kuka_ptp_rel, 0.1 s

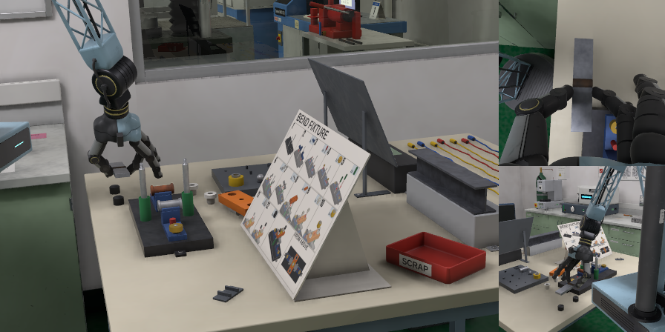R joints 18 23 32 140 28 27 -36, 420 179 95, -15 39 -91, 93 37 0, 28, tips 0 -26 175, 30 99 175, 0 26 178, -30 94 176. Torso joints 474. Base. Camera 1009 -1709 642, -13 95 -27, 99 12 -4

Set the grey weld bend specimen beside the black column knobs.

PTP_REL {A1 -0.46, A2 2.06, A3 0.32, A4 0.50, A5 0.40, A6 -2.65, A7 -0.44}
GRIP(13.9)
